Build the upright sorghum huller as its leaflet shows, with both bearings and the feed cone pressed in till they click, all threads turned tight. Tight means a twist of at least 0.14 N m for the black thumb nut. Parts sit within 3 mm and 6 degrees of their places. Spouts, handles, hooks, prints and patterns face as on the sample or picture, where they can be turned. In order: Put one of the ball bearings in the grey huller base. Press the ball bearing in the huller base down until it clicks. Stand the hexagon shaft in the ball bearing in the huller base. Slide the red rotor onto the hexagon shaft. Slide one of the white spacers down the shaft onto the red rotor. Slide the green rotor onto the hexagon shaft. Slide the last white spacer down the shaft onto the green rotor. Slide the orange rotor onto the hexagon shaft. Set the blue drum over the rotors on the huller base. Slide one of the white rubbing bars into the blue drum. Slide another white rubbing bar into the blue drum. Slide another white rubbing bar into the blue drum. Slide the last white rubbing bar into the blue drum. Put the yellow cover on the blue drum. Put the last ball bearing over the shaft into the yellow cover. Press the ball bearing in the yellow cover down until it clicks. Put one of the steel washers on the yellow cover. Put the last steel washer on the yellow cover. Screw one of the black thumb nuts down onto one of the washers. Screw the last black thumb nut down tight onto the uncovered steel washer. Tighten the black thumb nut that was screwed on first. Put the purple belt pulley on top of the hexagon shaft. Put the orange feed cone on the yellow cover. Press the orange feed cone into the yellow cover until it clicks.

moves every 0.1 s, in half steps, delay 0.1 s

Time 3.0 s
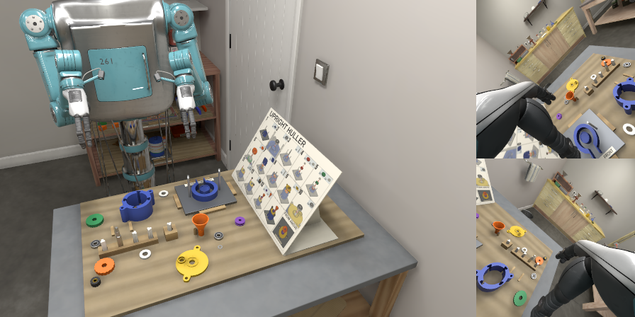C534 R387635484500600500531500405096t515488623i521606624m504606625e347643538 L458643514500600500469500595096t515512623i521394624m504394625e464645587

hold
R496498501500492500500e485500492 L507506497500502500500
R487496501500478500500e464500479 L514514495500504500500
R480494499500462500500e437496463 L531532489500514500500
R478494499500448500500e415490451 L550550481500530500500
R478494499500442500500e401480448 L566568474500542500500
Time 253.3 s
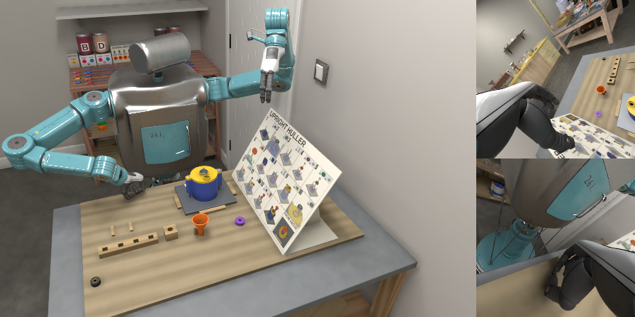C534 R405716509500600500562500578003t518534606i519559608m506544567e323658495 L524608505500600500514500599068t515495624i523412626m507412625e541618567

R542446497500490500500
R563444494500482500500
R577448495500476500500
R583452495500472500500
R586454493500472500500e610482462
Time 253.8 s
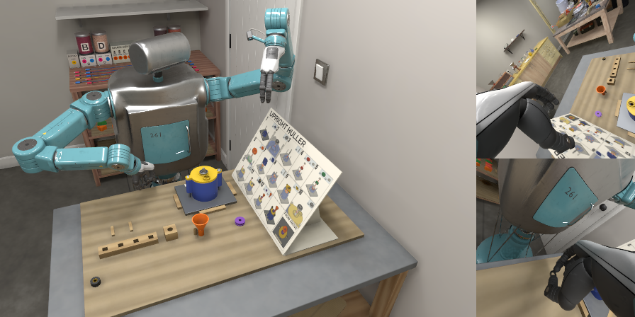C534 R419703508500600500550500587003t518534606i519559608m507544565e337656487 L524608505500600500514500599068t515495624i523412626m507412625e541618567

R586456493500472500500e610476470
R586456493500474500500
R586456493500474500500
R586456493499474498500
R583458495499476498500
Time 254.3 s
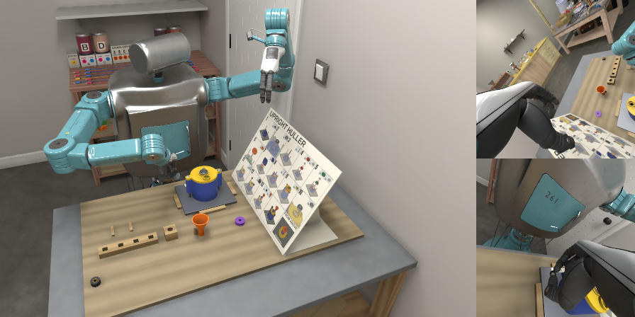C534 R442691506499600500527500596003t518534606i519559608m507544565e366651479 L524608505500600500514500599068t515495624i523412626m507412625e541618567

R575462495500478500500
R559476495500486500500t500502499i500496498m500501500
R542490497e545484510
R521500497
R509504498
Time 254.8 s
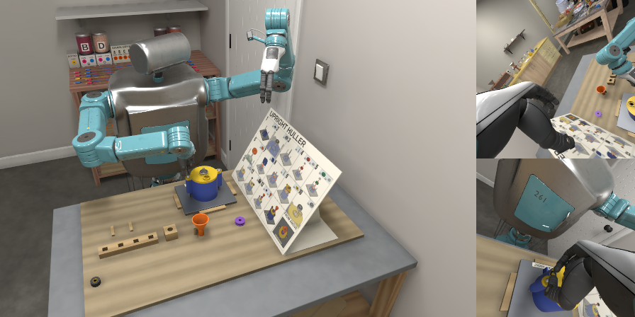C534 R458685505500600500514500599003t518534606i518559608m507545565e388646482 L524608505500600500514500599068t515495624i523412626m507412625e541618567

Rt500501500
Ri501497499m500500502
hold
Rm500499502
Ri500498499m500499502
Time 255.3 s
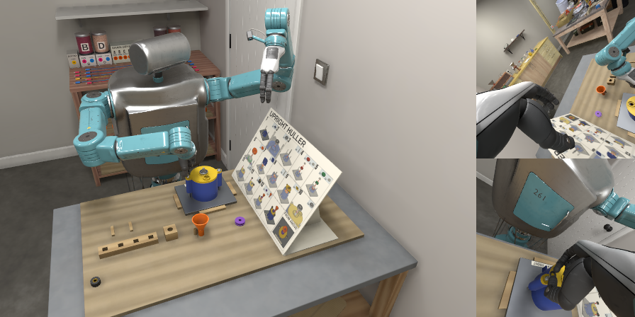C534 R458685505500600500514500599003t518533607i519558608m506545566e389646482 L524608505500600500514500599068t515495624i523412626m507412625e541618567

hold
hold
R500504500
R501508502498500501500
R501510502495500503500
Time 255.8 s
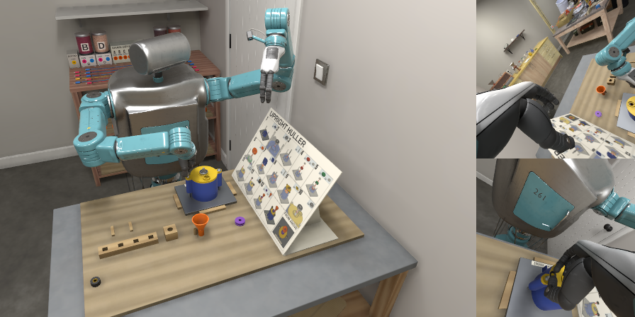C534 R458686505500600500514500599003t518533607i518558608m507543568e389646482 L524608505500600500514500599068t515495624i523412626m507412625e541618567

R501512502495498503500
R502512500495498503500
R502512500495500503500
R502510500
hold
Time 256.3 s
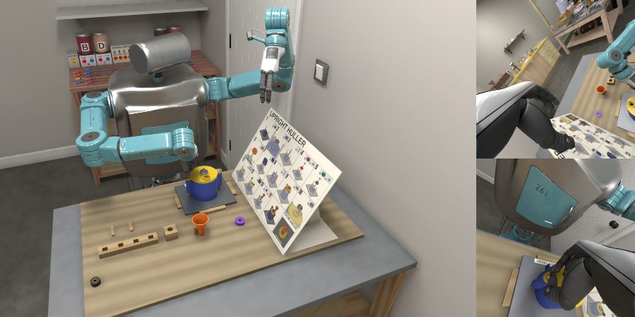C534 R459689505497600495514505599003t518533607i518558608m507543568e390646483 L524608505500600500514500599068t515495624i523412626m507412625e541618567

R500506500
R500506500
R498506500
R498506500
R500506500
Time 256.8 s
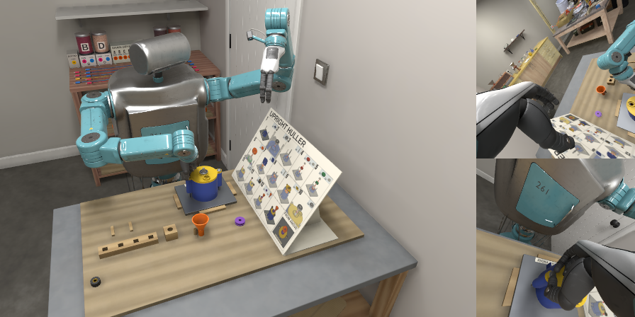C534 R458690505497600495514505599003t518533607i518558608m507543568e390647483 L524608505500600500514500599068t515495624i523412626m507412625e541618567

R500506500
R500504500
R500502500
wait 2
Rt500501499i500499499
Rt500500501i500499500
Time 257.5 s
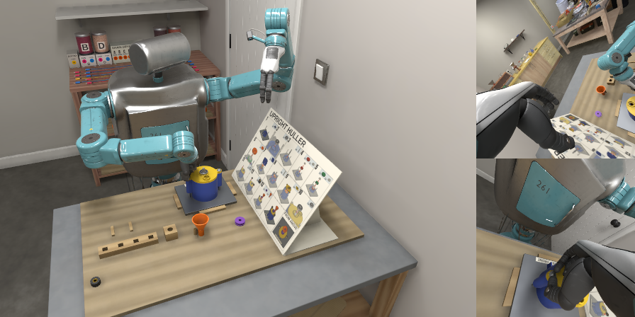C534 R458691505497600495514505599003t518533607i519558607m507543568e390648483 L524608505500600500514500599068t515495624i523412626m507412625e541618567

Rt500499500i500501500
Rt500498500i500502500
Rt500497501i500503500
Rt500496501i499504500
Rt499492500i498509500m500500502
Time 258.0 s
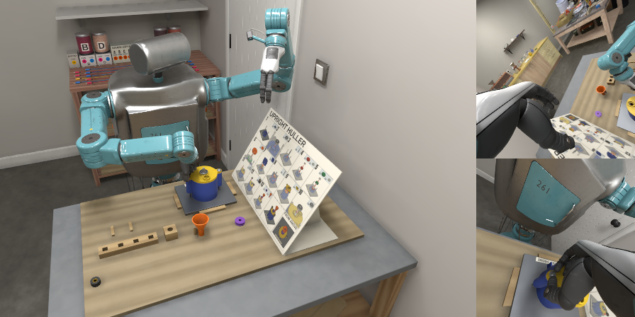C534 R458691505497600495514505599005t518531607i519559607m507544568e390648483 L524608505500600500514500599068t515495624i523412626m507412625e541618567

Rt499492500m500500504
Rt499496499m500500505
Rt500501499i500503501
Rm500500502
Rt500502500i500502502m500500501
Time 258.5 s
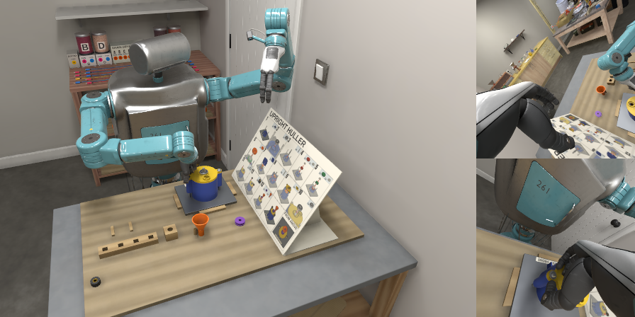C534 R458691505497600495514505599015t517525606i517567607m507543573e390648483 L524608505500600500514500599068t515495624i523412626m507412625e541618567

R500498500
R500490500
R500476500i499501501
R500460500i500499500
R500458502i500498499
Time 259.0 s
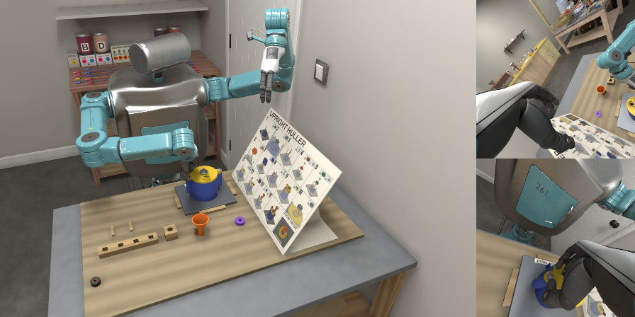C534 R458688505497600495514505599015t517526606i517569609m506543574e390647483 L524608505500600500514500599068t515495624i523412626m507412625e541618567

R500466500
R500480500
hold
hold
hold
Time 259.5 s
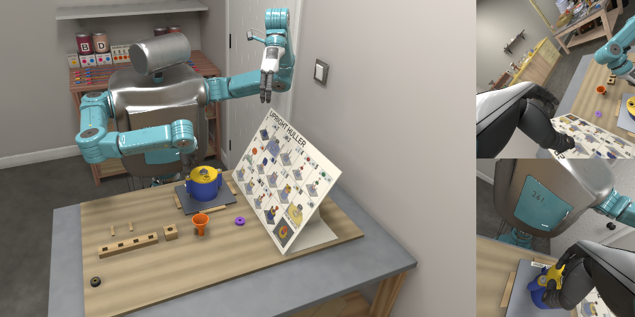C534 R458682505497600495514505599014t517526606i517567608m506543574e391643483 L524608505500600500514500599068t515495624i523412626m507412625e541618567

Rt500500501i500501502
Rt501494509i498509511
Rt500481517i497523517
Rt500470515i499531513
Rt498470508i500524505
Rt499479501i501512500
Rt498490499i500506499
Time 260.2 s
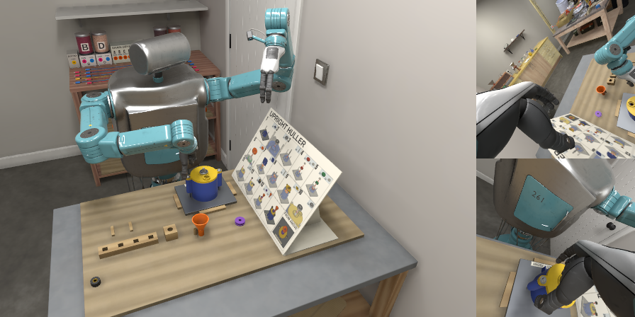C534 R458682505497600495514505599058t517498625i515599625m506543574e391643483 L524608505500600500514500599068t515495624i523412626m507412625e541618567

hold
Ri500502499
R499494498t499507501i500494501
R496486491t500511501i500489501e496484499
R484484474500508500500t500513501i500490500
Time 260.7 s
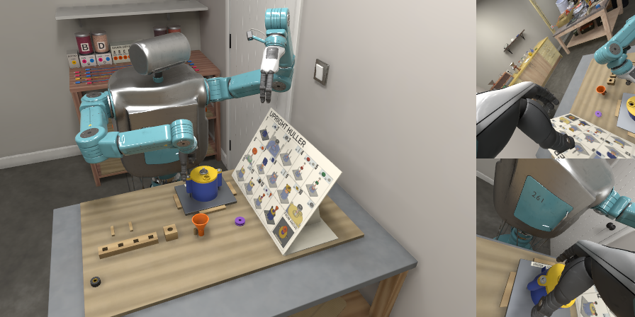C534 R458681505497600495513505599063t515492624i515598626m506543574e391643483 L524608505500600500514500599068t515495624i523412626m507412625e541618567

R469492448500518500500t500512500i500494499
R455504428500532500500t500511500i500493499
R450518416500546500500t500512500i500489500
R448526414500556498500t500512500i500489500
R447528412500558498500t500505500e411512494
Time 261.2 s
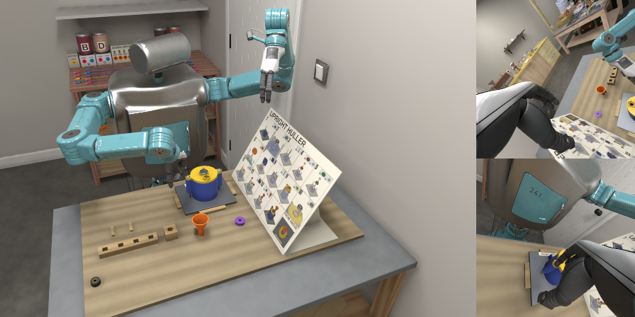C534 R448682489496600496540505592037t515511625i515583626m506543574e378643480 L524608505500600500514500599068t515495624i523412626m507412625e541618567

R446528414500558498500t500503500e416508499
R446528414500558498500t500499500i500498500e423510503
R446528414500558500500t500502500i500496500e431512506
R447528412500558500500t500504500e439510508
R447528412500558498500t500503500i500497500e442510511
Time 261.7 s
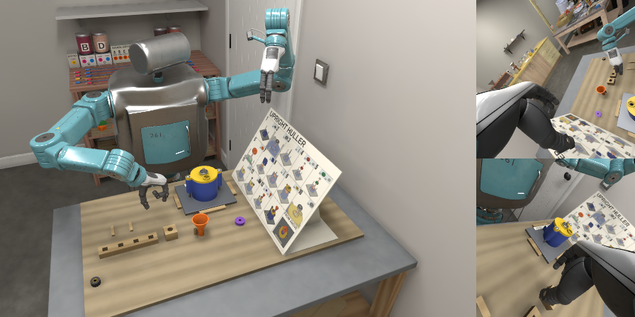C534 R434689466496600499581504559029t515516625i515576626m506543574e357646480 L524608505500600500514500599068t515495624i523412626m507412625e541618567

R446528414500556498500t500507499i500493499m500500497e448510512
R446528414499556498500t500501500i500498500m500500501e454508512
R448530414499558498500i500501500
R449528412498558500500
R448526414498558500500
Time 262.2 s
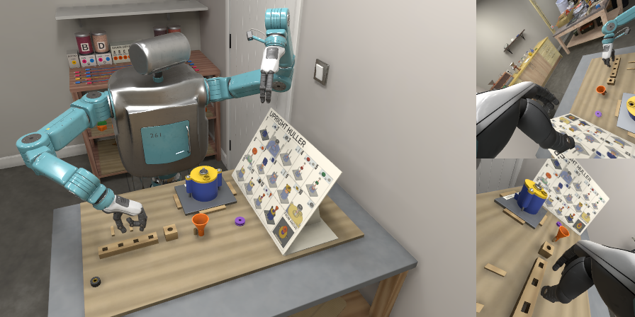C534 R420696443498600501599502511024t515520624i515573625m507543574e344649483 L524608505500600500514500599068t515495624i523412626m507412625e541618567

R446528414499558498500
R446530414499558498500
R448528416498552500500
R451526419498542500500e509502498
R460522433498528500500
